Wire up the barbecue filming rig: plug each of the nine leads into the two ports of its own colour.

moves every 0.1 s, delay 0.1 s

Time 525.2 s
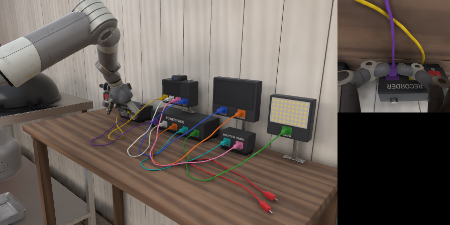C514 R455588572525591534426495568009t500482657i530626655m500514660r470626656e449487457

R503500503
hold
hold
R504501503
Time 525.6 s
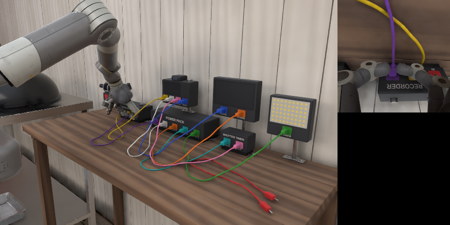C514 R455588572525591534426495568009t500482657i530626655m500514660r470626656e449487458

R505501504
R505501505
R506501505
R506501506
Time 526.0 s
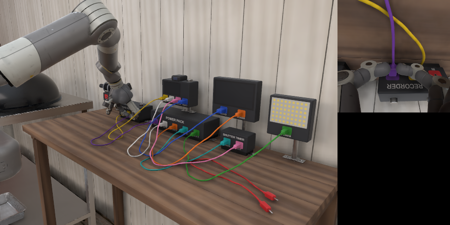C514 R455588572525591535426494567009t500482657i530626655m500514659r470626656e449487458

R507501506
hold
hold
R505502505
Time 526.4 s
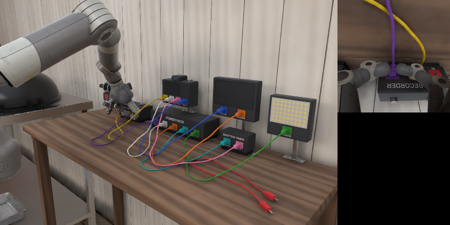C514 R456588572524590535426494567009t500481657i530626655m500514659r470626656e449488458

R505501504
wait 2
R505502505
hold
R506502506
R507503507
